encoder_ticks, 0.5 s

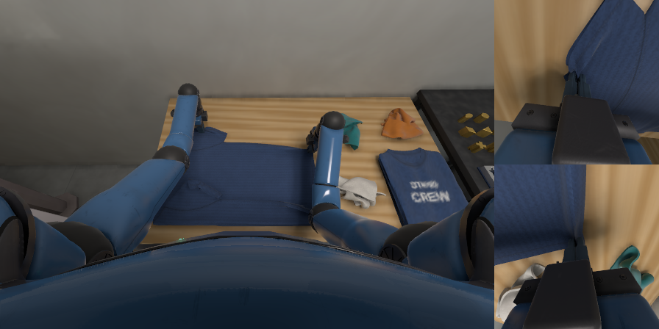R joints 9 15 95 2 -103 -99, 542 -286 833, 13 1 -99, 99 1 13, 5. L joints 1 42 48 0 -89 -90, 668 224 815, 1 0 -100, -100 -2 -1, 7. Torso joints 657. Base. Head 0 63. Camera 92 0 1563, 46 0 -89, 0 -100 0
2155,2217,3131,2066,879,917,5,2057,2524,2592,2047,1032,1026,7,657,0,0,2048,2049,2764

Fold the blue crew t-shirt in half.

2156,2211,3148,2068,875,916,0,2058,2484,2692,2048,997,1020,1,657,0,0,2048,2049,2764
